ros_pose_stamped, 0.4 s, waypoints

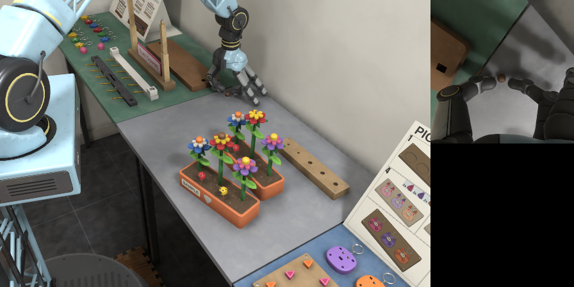R 651 468 15, -1 0 -100, 79 -61 -1, 21, tips 0 -23 158, 30 125 157, 0 21 160, -30 117 164. Camera 276 -736 794, 21 75 -63, 97 -25 2
pose: {position: {x: 0.6505, y: 0.4680, z: 0.0151}, orientation: {x: -0.897, y: -0.442, z: 0.003, w: 0.001}}
gripper: {position: 0.0211}
thumb: {thumb_x: 0.0000, thumb_y: -0.0235, thumb_z: 0.1581}
index: {index_x: 0.0303, index_y: 0.1249, index_z: 0.1566}
middle: {middle_x: 0.0000, middle_y: 0.0210, middle_z: 0.1600}
ring: {ring_x: -0.0303, ring_y: 0.1168, ring_z: 0.1638}

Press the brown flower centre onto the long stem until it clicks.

pose: {position: {x: 0.6507, y: 0.4689, z: 0.0083}, orientation: {x: -0.897, y: -0.442, z: 0.001, w: 0.002}}
gripper: {position: 0.0106}
thumb: {thumb_x: 0.0000, thumb_y: -0.0184, thumb_z: 0.1581}
index: {index_x: 0.0303, index_y: 0.1240, index_z: 0.1568}
middle: {middle_x: 0.0000, middle_y: 0.0151, middle_z: 0.1600}
ring: {ring_x: -0.0303, ring_y: 0.1251, ring_z: 0.1565}
